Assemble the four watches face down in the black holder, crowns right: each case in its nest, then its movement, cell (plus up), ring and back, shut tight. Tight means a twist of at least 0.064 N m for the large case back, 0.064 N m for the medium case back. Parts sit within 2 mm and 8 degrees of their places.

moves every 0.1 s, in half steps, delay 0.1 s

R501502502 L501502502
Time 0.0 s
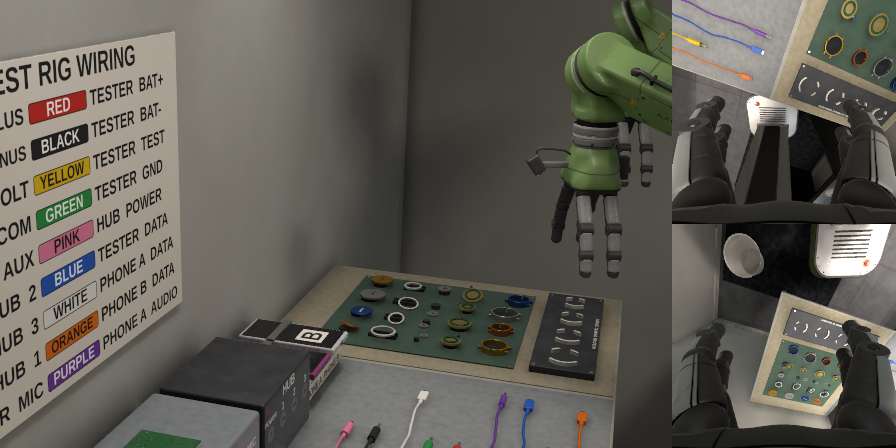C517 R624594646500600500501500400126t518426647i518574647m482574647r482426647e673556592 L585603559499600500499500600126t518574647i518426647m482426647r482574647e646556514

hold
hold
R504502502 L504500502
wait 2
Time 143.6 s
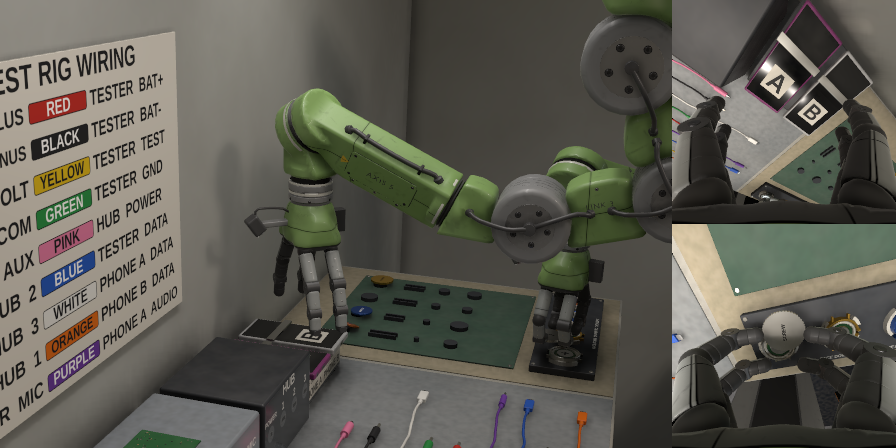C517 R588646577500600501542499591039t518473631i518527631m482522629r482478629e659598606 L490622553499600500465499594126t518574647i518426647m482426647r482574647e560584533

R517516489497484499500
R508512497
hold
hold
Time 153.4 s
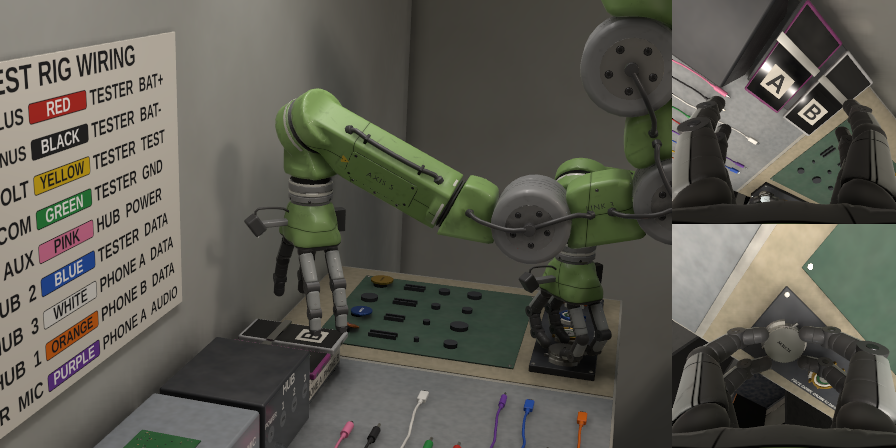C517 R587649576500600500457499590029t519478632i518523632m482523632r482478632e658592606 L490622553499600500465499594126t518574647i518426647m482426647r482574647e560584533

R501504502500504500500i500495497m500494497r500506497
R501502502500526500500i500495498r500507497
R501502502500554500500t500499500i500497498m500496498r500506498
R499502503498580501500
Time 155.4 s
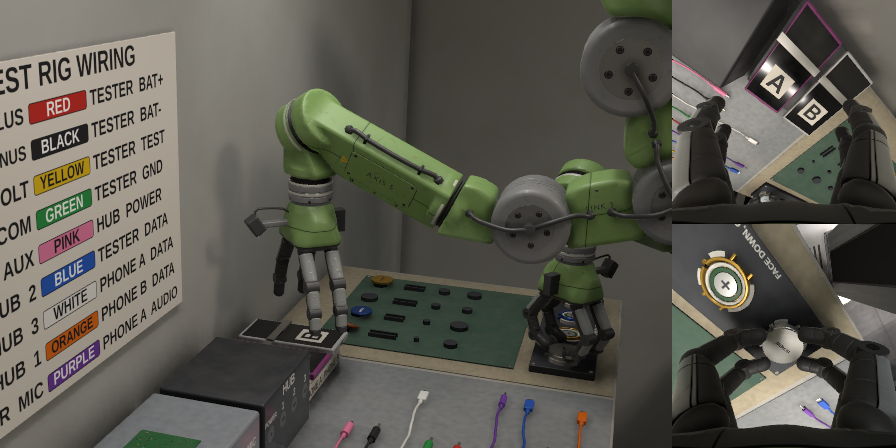C517 R587649576500600500537500407030t519476630i518522630m482522630r482477631e655608604 L490622553499600500465499594126t518574647i518426647m482426647r482574647e560584533

R499502503500604500500
R499504503500590500500
R499504503500570500500e497502499
R500502504500540500500
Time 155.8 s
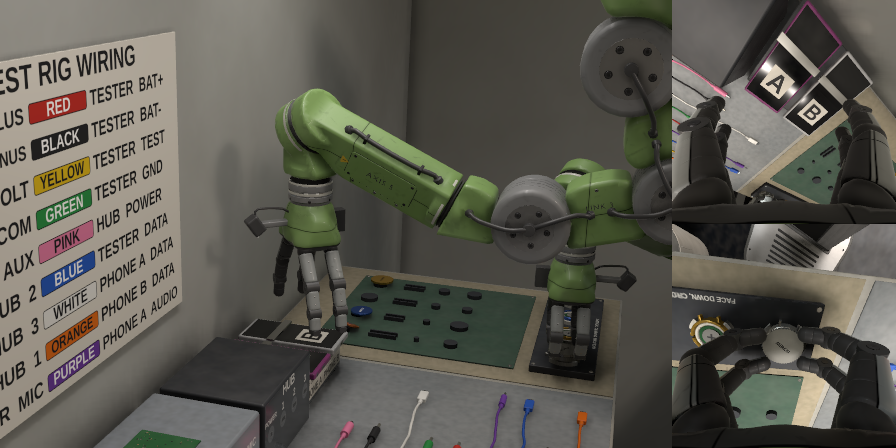C517 R587649576500600500468500405030t519476630i518522630m482522631r482477631e655610604 L490622553499600500465499594126t518574647i518426647m482426647r482574647e560584533

hold
R499502503500502500500
hold
Ri500496498m500496498r500505498
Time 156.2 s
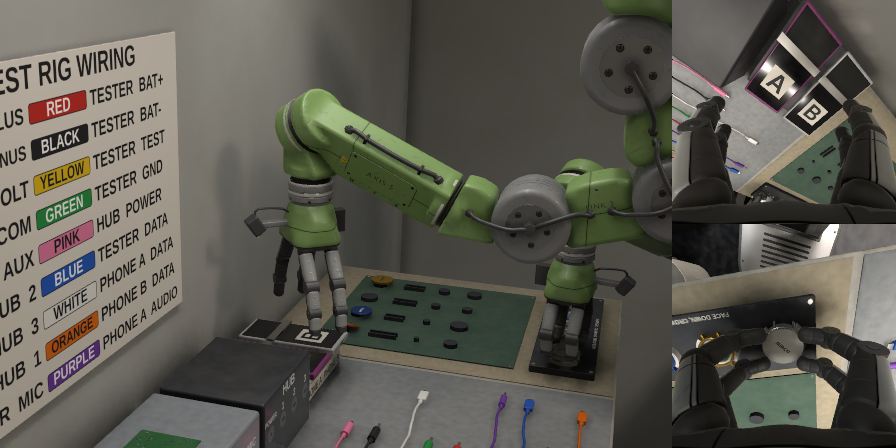C517 R587649576500600501457500410030t519476630i518522630m482521631r482477631e655610604 L490622553499600500465499594126t518574647i518426647m482426647r482574647e560584533

Ri500499500m500499500r500502500
Rt500499500i500501500m500501500r500499500
Rt500498500i500502500m500502500r500498500
Rt500497500i500503500m500503500r500497500
Rt500497500i500505500m500505500r500496500
Ri500504500
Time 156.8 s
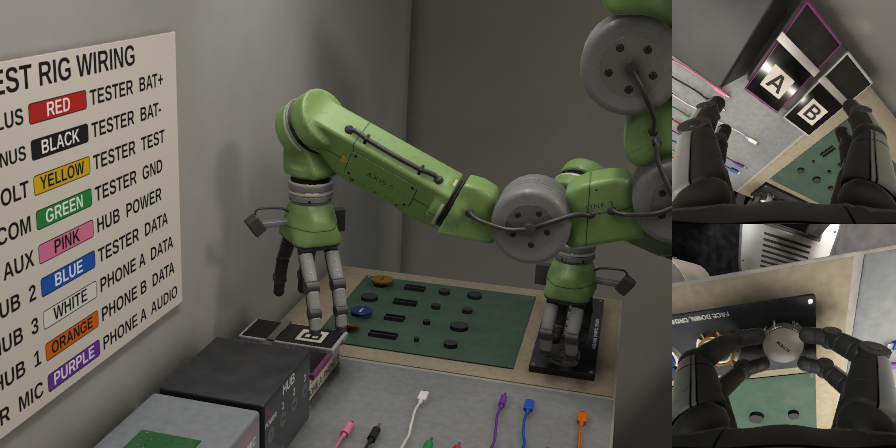C517 R587649576500600501457500410034t519473630i518524630m482524631r482475631e655610604 L490622554499600500465499594126t518574647i518426647m482426647r482574647e560584533

Rt500500501
Rr500500499
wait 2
R502504503
R502504503497496499500
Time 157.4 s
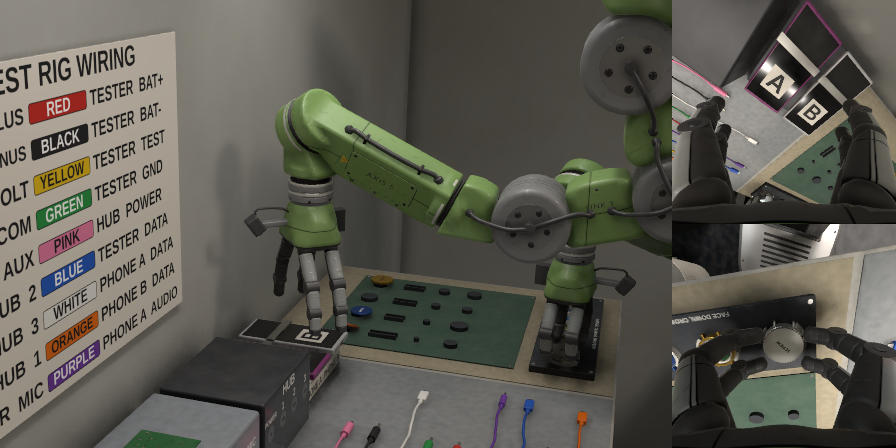C517 R587649576500600501457500410038t519473631i518527630m482527631r482473630e655610604 L490622553499600500465499594126t518574647i518426647m482426647r482574647e560584533

R501504502497474499500
R499504503500448500500
R499502503500420500500
R499502503500402500500
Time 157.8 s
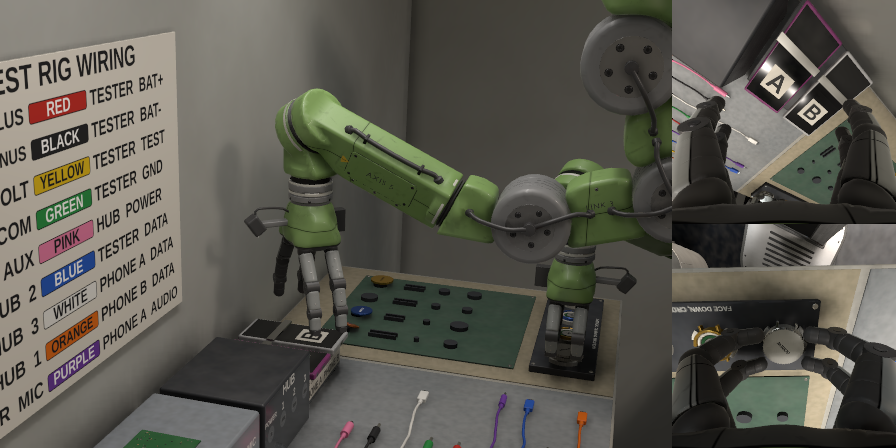C517 R587649576500600500482500402038t519473631i518527630m482527631r482473630e655609604 L490622553499600500465499594126t518574647i518426647m482426647r482574647e560584533

R499502503500394500500
R499502503500392500500
R501502502498390501500
R499502503498392501500
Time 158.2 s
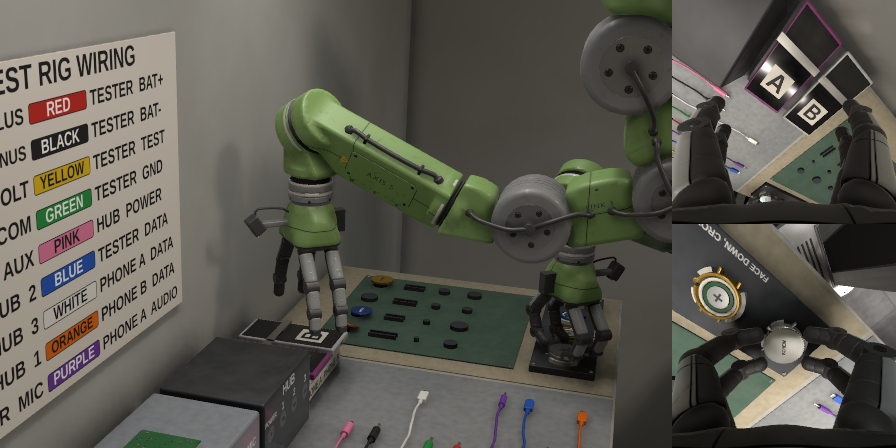C517 R587649576500600500556500417038t519473631i518527630m482527631r482473630e656606605 L490622553499600500465499594126t518574647i518426647m482426647r482574647e560584533

R499502503500392500500
R501504502500392500500
R501504502498392501500
R499502503498392501500
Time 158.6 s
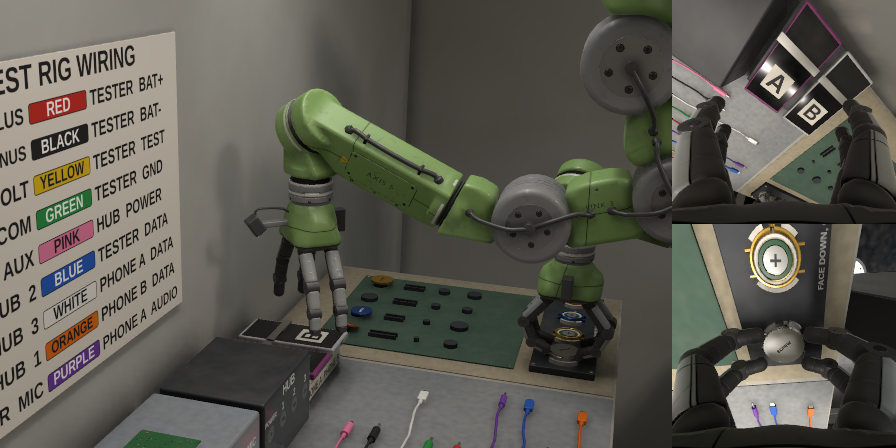C517 R587649576501600500596499471038t519473631i518527630m482527631r482473630e656603605 L490622553499600500465499594126t518574647i518426647m482426647r482574647e560584533

R499502503500392500500
R499502503500392500500
R499502503498392501500
R499502503498392501500
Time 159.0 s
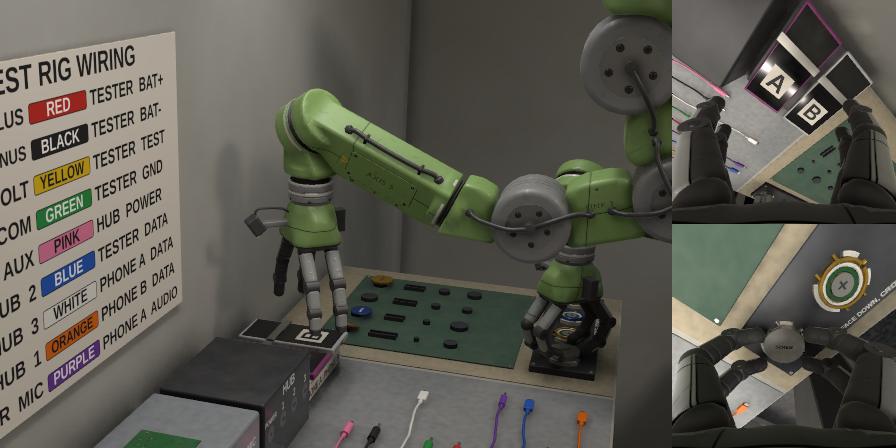C517 R587649576501600500582499557038t519473631i518527630m482527631r482473630e657599605 L490622553499600500465499594126t518574647i518426647m482426647r482574647e560584533

R499502503498392501500
R499502503500392500500
R502502503500392500500
R499502503498394501500
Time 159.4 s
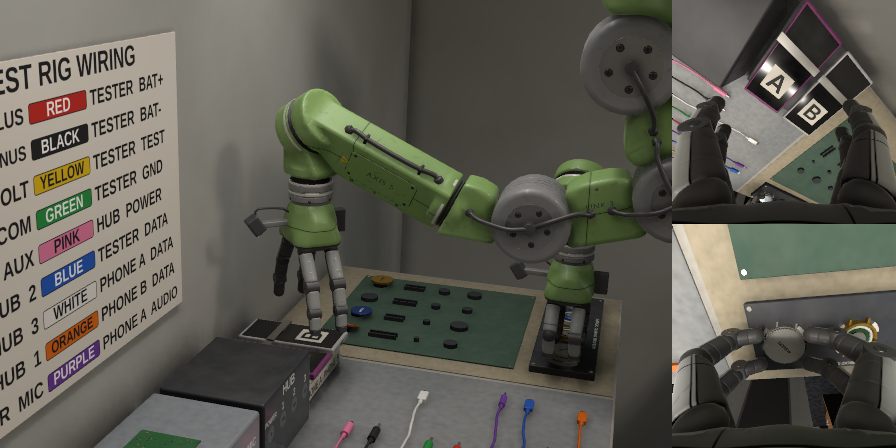C517 R587649576501600500518500598038t519473631i518527630m482527631r482473630e657596605 L490622553499600500465499594126t518574647i518426647m482426647r482574647e560584533

R499502503498410501500
R499502503498430501500e498506501 Le499498498
R501502502500460500500
R499502503500486500500
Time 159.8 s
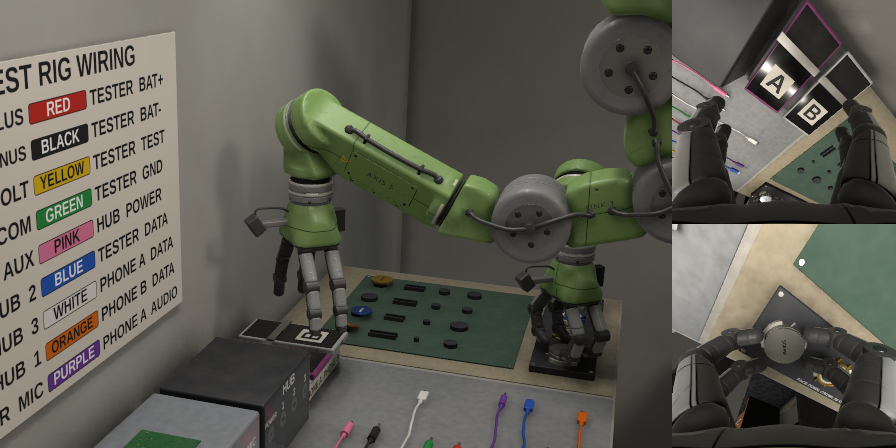C517 R587649576500600500459500591038t519473631i518527630m482527631r482473630e658596605 L490622553499600500465499594126t518574647i518426647m482426647r482574647e560584533

hold
hold
Rt500503500i500497500m500497500r500503500
Rt500509500i500492500m500492500r500508500
Rt500501500i500499500m500499500r500501500
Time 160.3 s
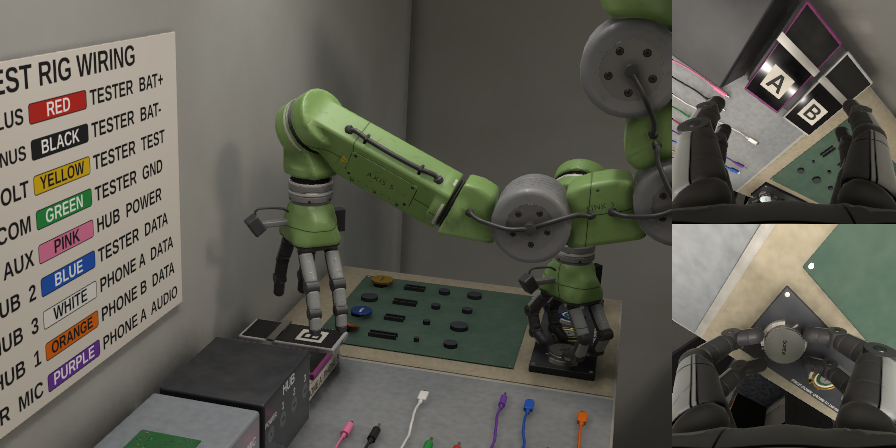C517 R587649576500600500457500590035t519474631i518526630m482526631r482474630e658595605 L490622553499600500465499594126t518574647i518426647m482426647r482574647e560584533

Rt500502499i500496499m500496499r500504499
Rt500498499i500499499m500498499r500501499
Rt500501499i500495498m500495498r500505498
Rt500502499i500493498m500493498r500507498
Rm500492497r500508497
Rm500493498r500507498
Rt500502499i500495498m500495498
hold
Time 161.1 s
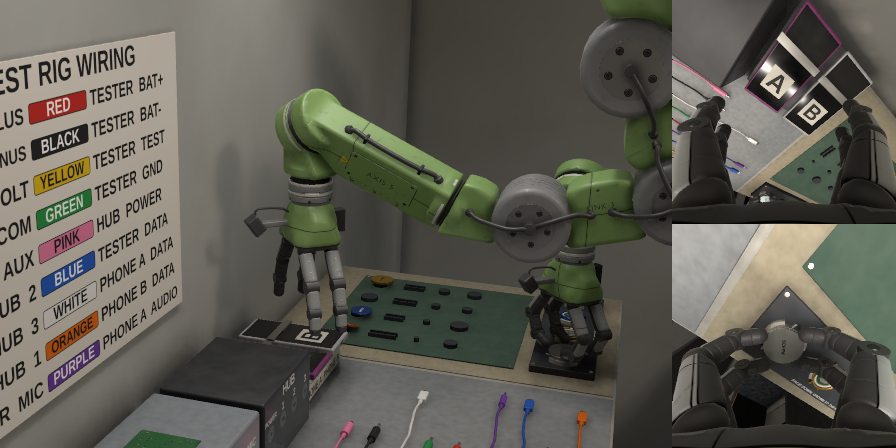C517 R587649576500600500457500590029t519477630i518522630m482522631r482477631e658595605 L490622553499600500465499594126t518574647i518426647m482426647r482574647e560584533

hold
R501504502500504500500
R501504502500526500500
R499504503500552500500
R499504503500580500500i500494497m500493497
R499504503500600500500t500503499i500493497r500508497
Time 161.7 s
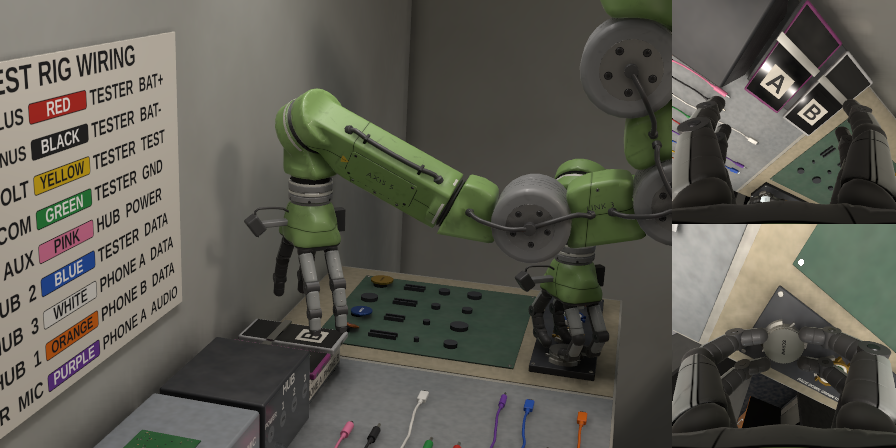C517 R587649576500600500482500598029t519477630i518523630m482522631r482477631e657597605 L490622553499600500465499594126t518574647i518426647m482426647r482574647e560584533

R499504503500608500500m500492497r500509497
R499504503500608500500
R499504503500608500500
R499504503500608500500
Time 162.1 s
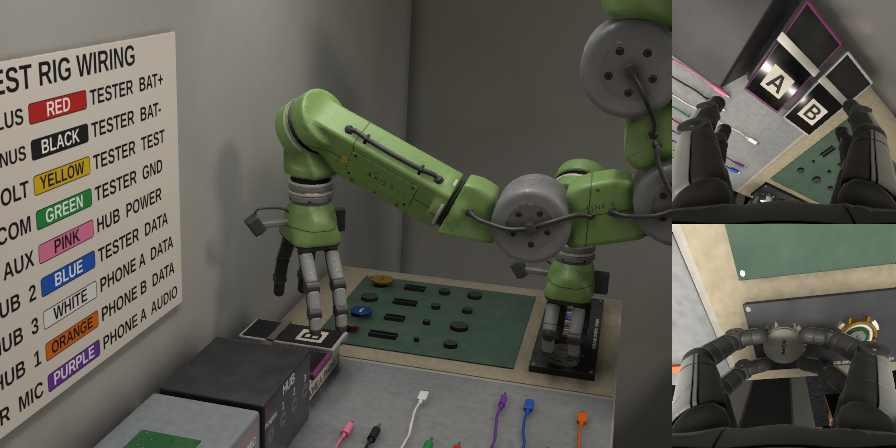C517 R587649576500600499556500583029t519477630i518522630m482522631r482477631e657601605 L490622553499600500465499594126t518574647i518426647m482426647r482574647e560584533

R499504503502608499500
R499504503502608499500
R499504503500608500500
R501504502500608500500
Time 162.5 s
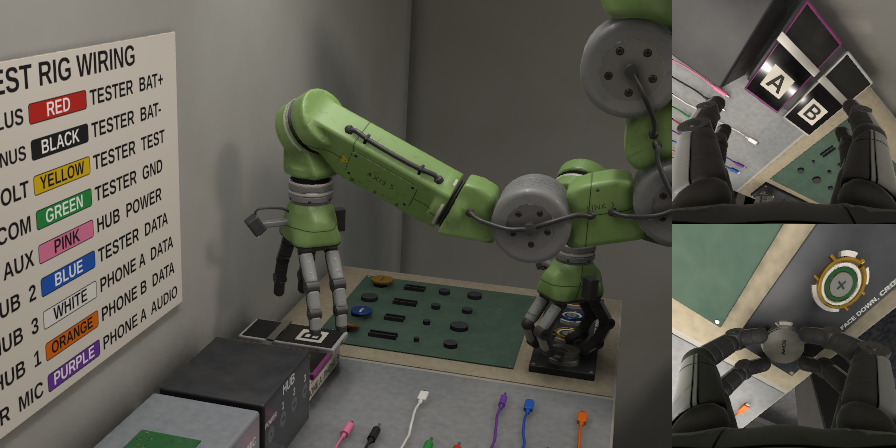C517 R587649576500600500598500518029t519477630i518523630m482522631r482477631e657605605 L490622553499600500465499594126t518574647i518426647m482426647r482574647e560584533

R501504502499608498500
R499504503499610498500
R499504503500610500500
R499504503502608499500
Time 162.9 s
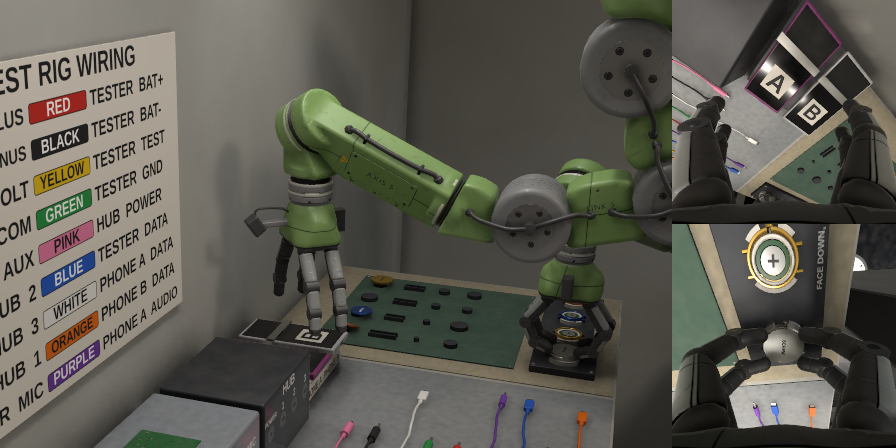C517 R587649576500600500582500443029t519477630i518522630m482522631r482477631e656608605 L490622553499600500465499594126t518574647i518426647m482426647r482574647e560584533

R499504503499608498500
R499504503499608498500
R499504503499608498500e494502499
R499504503500604500500
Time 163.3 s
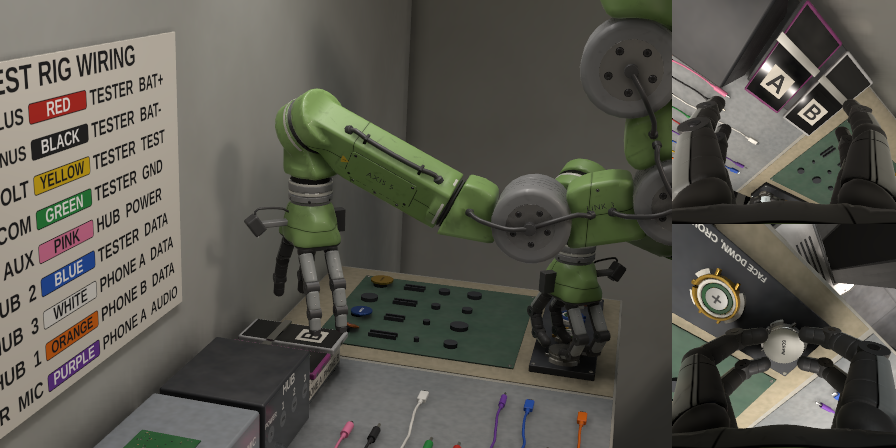C517 R587649576500600500517500401029t519477630i518522630m482522631r482477631e655611604 L490622553499600500465499594126t518574647i518426647m482426647r482574647e560584533

R501504502500590500500e498500501
R501504502500572500500
R501504502499540498500
R501504502499514498500
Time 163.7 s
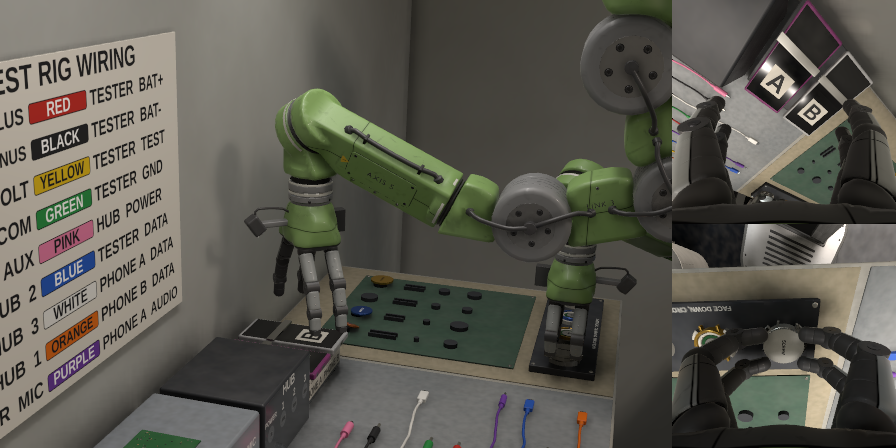C517 R587649576500600500462500407029t519477630i518522630m482522631r482477631e655611604 L490622553499600500465499594126t518574647i518426647m482426647r482574647e560584533

hold
hold
R501504502498488501500
R501504502498476501500
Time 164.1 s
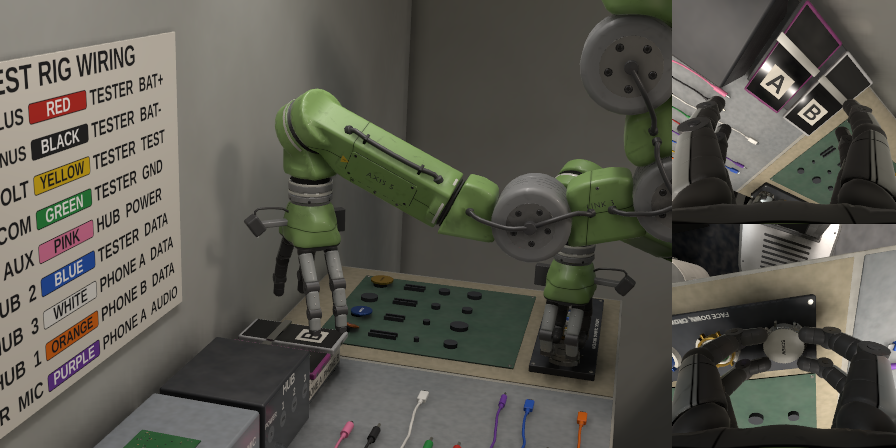C517 R587649576500600500458500409029t519477630i518522630m482522631r482477631e655611604 L490622553499600500465499594126t518574647i518426647m482426647r482574647e560584533

R501502502500470500500
R499504503500472500500
R499504503500482500500
hold
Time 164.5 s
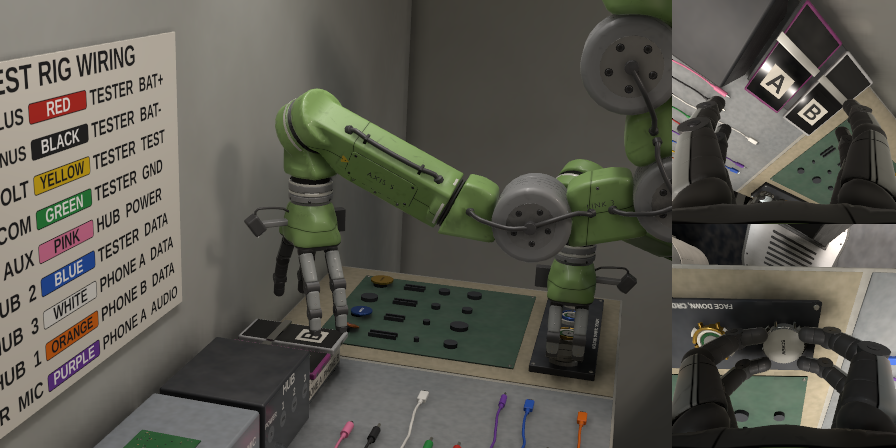C517 R587649576500600500476500403029t519477630i518522630m482522631r482477631e655610604 L490622553499600500465499594126t518574647i518426647m482426647r482574647e560584533

hold
Ri500495498m500494497r500506497
Rt500501499i500498499m500498499r500502499
Rt500499500i500501500m500501500r500499500
Rt500498500
Rt500497500i500503500m500503500r500498500
Rt500496500i500504500m500505500r500496500
Rt500498500
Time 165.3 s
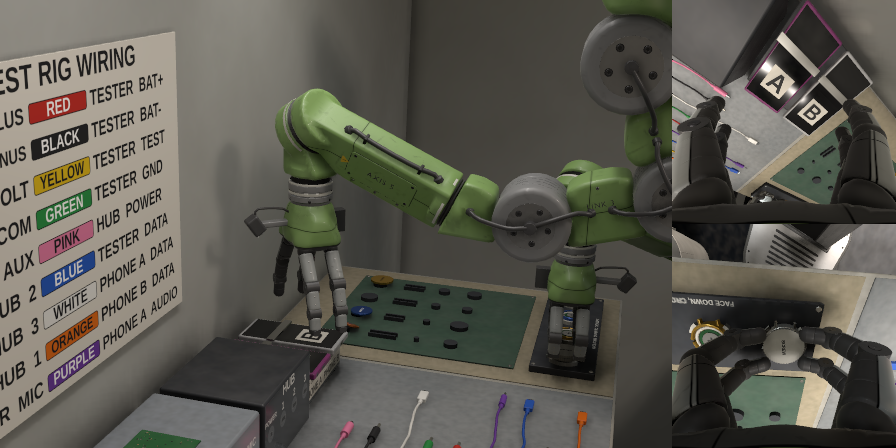C517 R587649576500600500477500403033t519474630i518524630m482524631r482476631e655610604 L490622553499600500465499594126t518574647i518426647m482426647r482574647e560584533

hold
hold
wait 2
R499496503
R499492503e497488499 Le499502498
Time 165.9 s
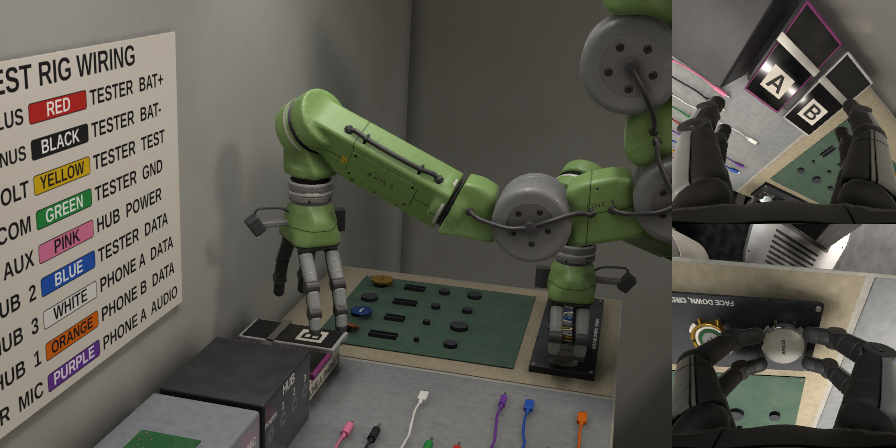C517 R587649576500600500477500403038t519473630i518527630m482527631r482473631e655610604 L490622553499600500465499594126t518574647i518426647m482426647r482574647e560584533

R501494502
hold
hold
hold
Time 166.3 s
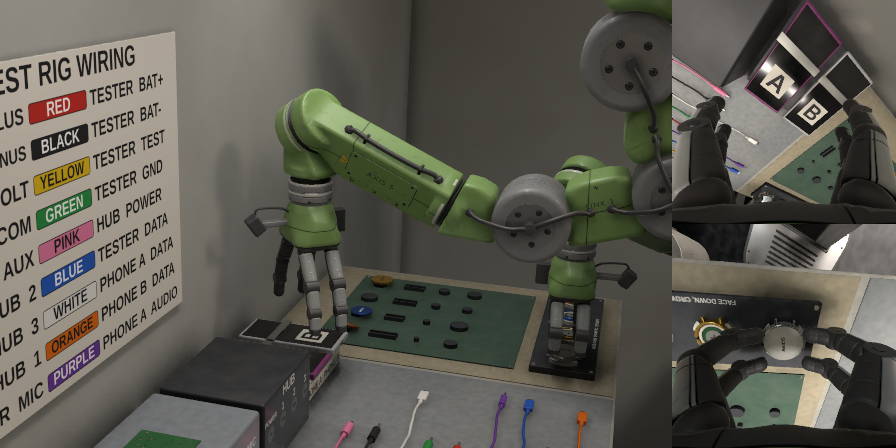C517 R587648576500600500477500403038t519473630i518527630m482527631r482473631e655609604 L490622553499600500465499594126t518574647i518426647m482426647r482574647e560584533

R491496515500494500500t500498500i500503500m500502500r500497500
R479490527500486500500
R465488543497478499500r500498500
R454490554498468501500
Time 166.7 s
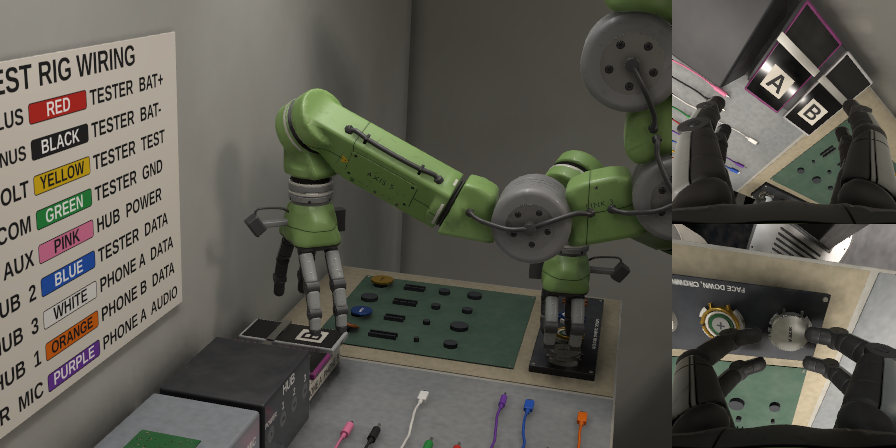C517 R583646580500600500486500401042t519471630i518529630m482529631r482471631e653607603 L490622553499600500465499594126t518574647i518426647m482426647r482574647e560584533

R445492567500462500500
R438494574500460500500
R433496579501458502500
R435498580501458502500
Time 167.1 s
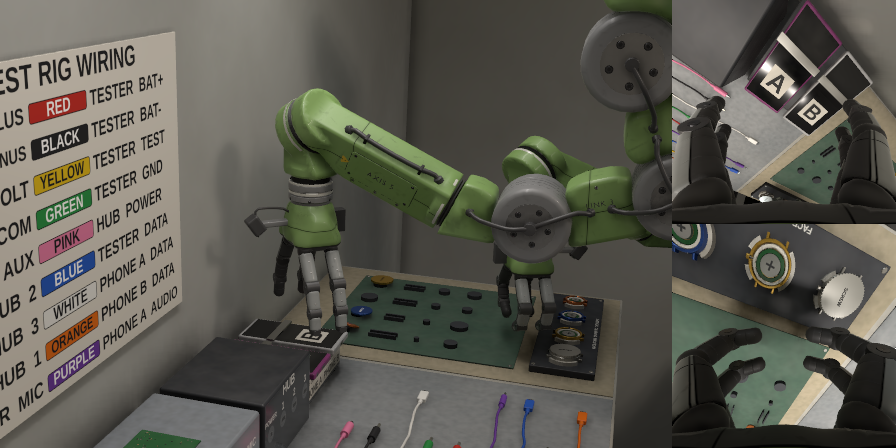C517 R570644595501600499515499401042t519471630i518530630m482529631r482471631e643604601 L490622553499600500465499594126t518574647i518426647m482426647r482574647e560584533

R437500581501458502500
R436500579501458502500
R435502580503458501500
R435502580501458502500
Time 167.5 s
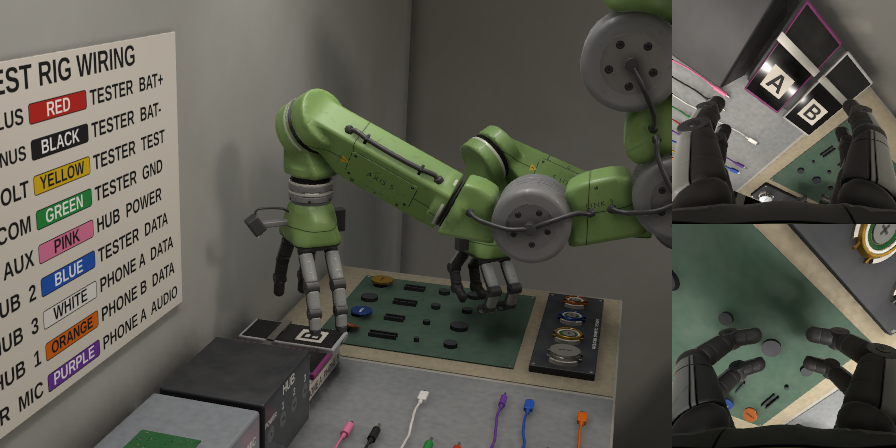C517 R557644612501600499544499410042t519471630i518530630m482529631r482471631e630601604 L490622553499600500465499594126t518574647i518426647m482426647r482574647e560584533

R437504581501456502500
R437504581501456502500
R437506581501458502500
R437508581501458502500
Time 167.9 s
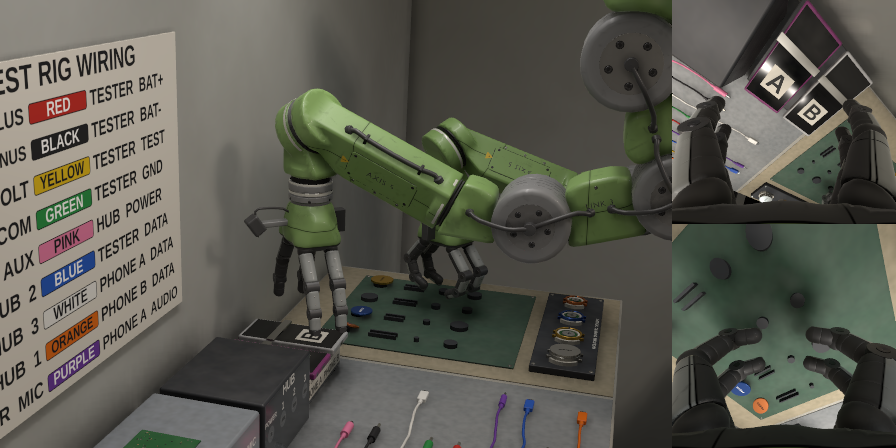C517 R544644628501600499570498428042t519471630i518530630m482529631r482471631e616596610 L490622553499600500465499594126t518574647i518426647m482426647r482574647e560584533

R439510580502458503500
R437510581502458503500
R441512579501458502500
R443514575501458502500
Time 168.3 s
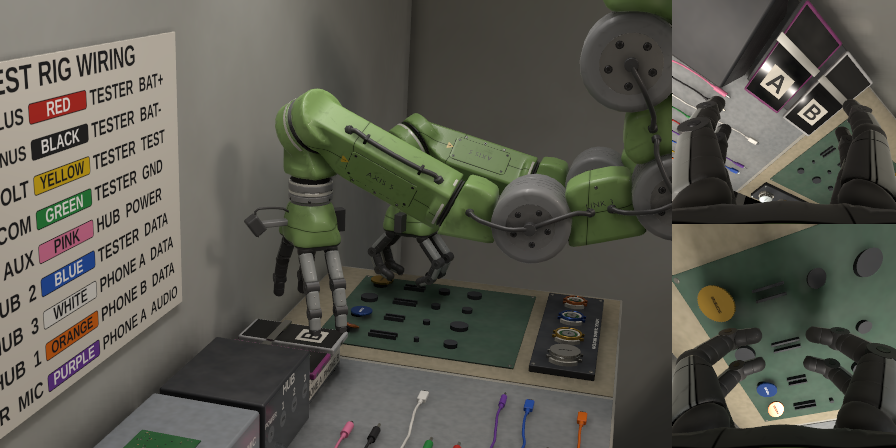C517 R531645645501600499588499453042t519471630i518530630m482529631r482471631e602590619 L490622553499600500465499594126t518574647i518426647m482426647r482574647e560584533

R455516563499462503500
R465518550500468504500
R477518531502478503500
R487516517501486502500
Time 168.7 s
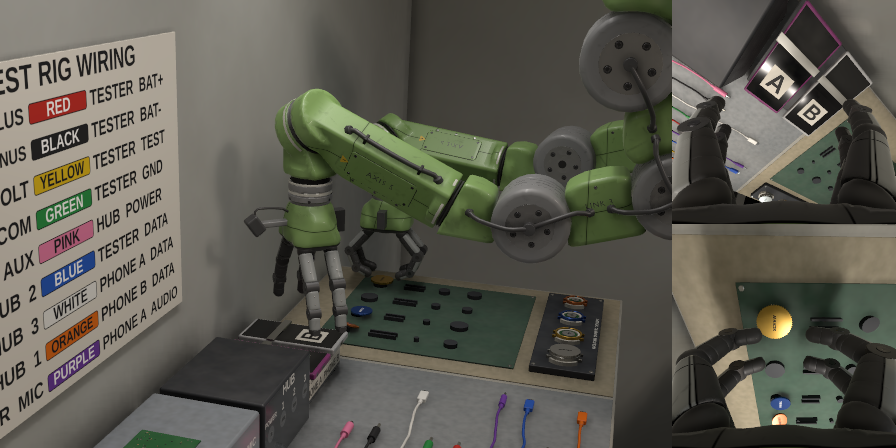C517 R523648655500600499597499475042t519471630i518530630m482529631r482471631e594585625 L490622554499600500465499594126t518574647i518426647m482426647r482574647e560584533

R494512506
hold
hold
hold
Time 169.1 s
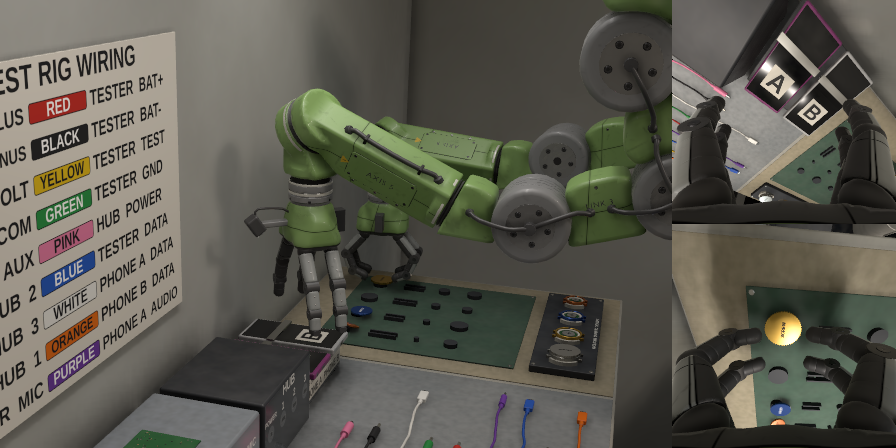C517 R523649656500600499597500477042t519471630i518530630m482529631r482471631e593584626 L490622553499600500465499594126t518574647i518426647m482426647r482574647e560584533

R498510501
R498518501502500499500
R498518501
R498514501
hold
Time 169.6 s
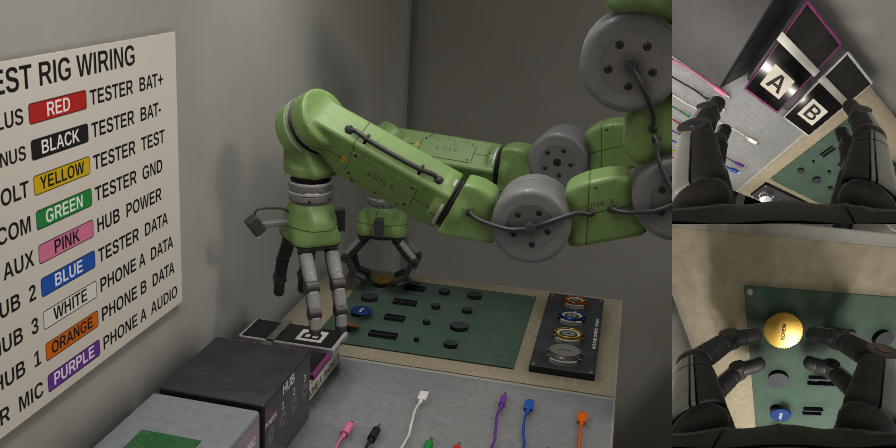C517 R522652656501600500597499477042t519471630i518530630m482529631r482471631e592585626 L490622553499600500465499594126t518574647i518426647m482426647r482574647e560584533

hold
hold
R500502504499500503500
hold
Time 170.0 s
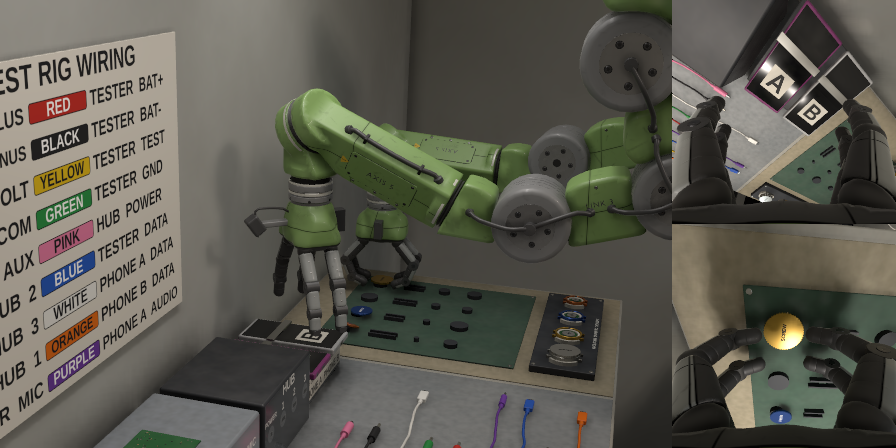C517 R522652656500600500597500477042t519471630i518530630m482529631r482471631e593585625 L490622553499600500465499594126t518574647i518426647m482426647r482574647e560584533

hold
hold
Rt500506500i500495500m500495500r500505500
hold
Rm500495500r500505500
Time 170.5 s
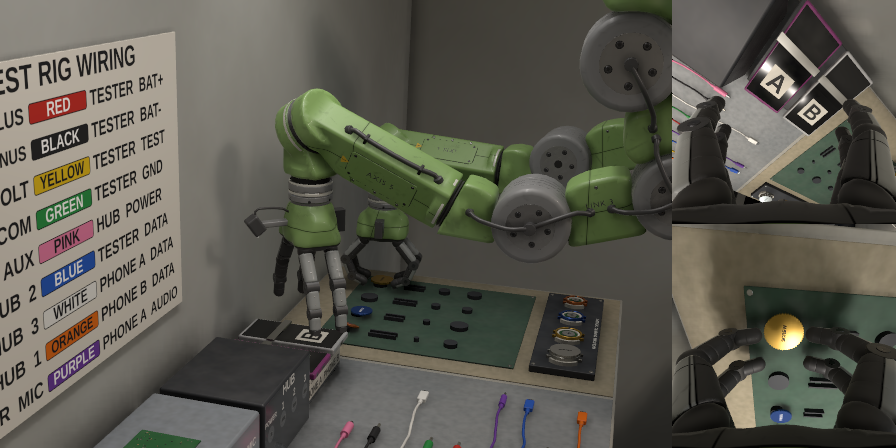C517 R522652656499600500597501477038t519474630i518528630m482527631r482472631e593585625 L490622553499600500465499594126t518574647i518426647m482426647r482574647e560584533

Rt500498500i500499500m500499500r500501500
Rt500500499i500496499m500497499r500503499
Ri500496498m500497498
R499500503t500503499i500495498m500496498r500504498
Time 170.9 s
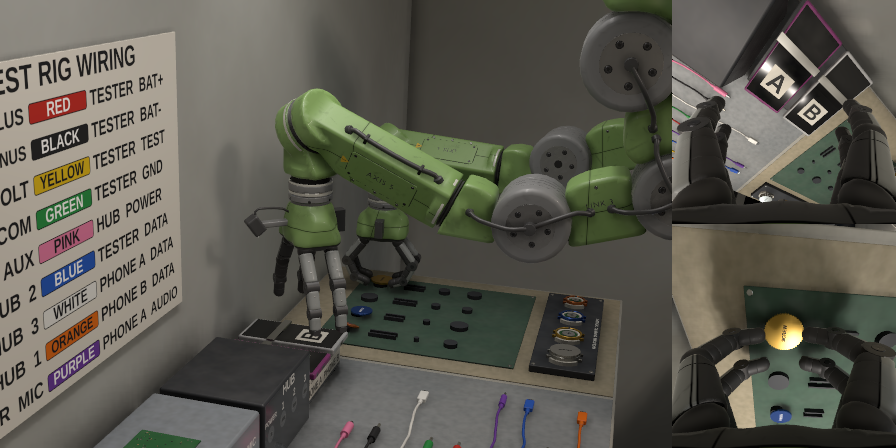C517 R522652656499600500597501477035t519474630i518526630m482523630r482477630e593585625 L490622553499600500465499594126t518574647i518426647m482426647r482574647e560584533

R499492503i500495499m500497499r500503499
R505484497500496500500t500504499
R516480488500490500500m500498500
R530480477500482500500r500501500
